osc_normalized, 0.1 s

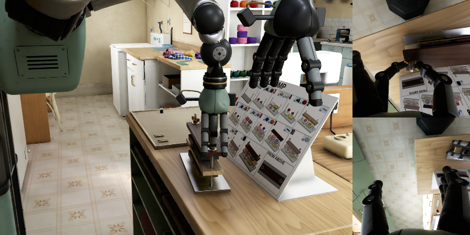R 455 -372 343, 0 0 -100, 0 100 0, 126, tips 0 -75 145, 23 74 147, 0 74 147, -23 74 147. L 442 -92 142, 0 0 -100, 36 93 0, 16, tips 0 19 144, 23 -102 130, 0 -14 146, -23 -103 129. Base. Camera 96 -875 461, 29 91 -28, 95 -30 0

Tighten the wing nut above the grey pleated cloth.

[0.000, 0.000, 0.000, 0.000, 0.000, 0.000, -1.00, 0.000, 0.000, 0.000, 0.000, 0.000, 0.000, 0.000, 0.000, 0.000, 0.000, 0.000, 0.000, 0.000, -0.001, 0.004, -0.011, 0.009, -0.312, 1.00, 0.000, -0.053, -0.021, 0.000, 0.008, 0.004, 0.000, 0.064, -0.046, 0.000, 0.012, 0.007, 0.000, 0.000, 0.000]
